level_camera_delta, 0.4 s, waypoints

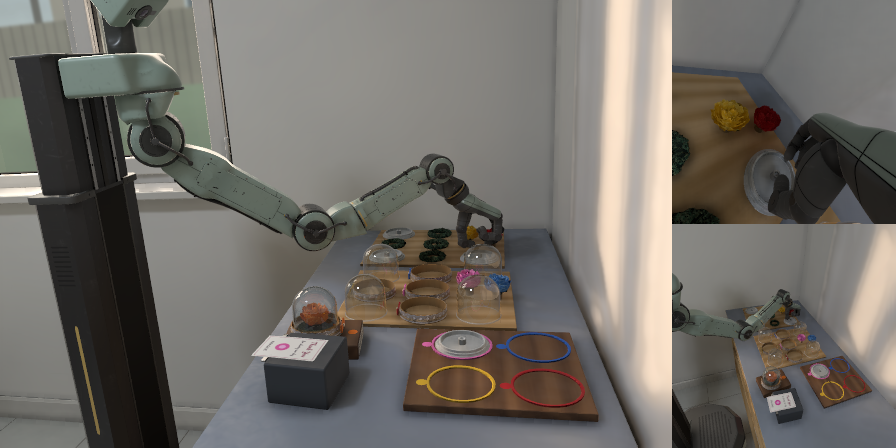R 345 510 1493, 0 100 0, 98 0 21, 14, tips 22 33 129, 24 80 131, 8 53 89, -14 48 80. Base. Camera 550, -2 27 96, 100 8 0

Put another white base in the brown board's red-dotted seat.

R500527500500500500501t500499500i500499500m500500500r500500500 B500500500
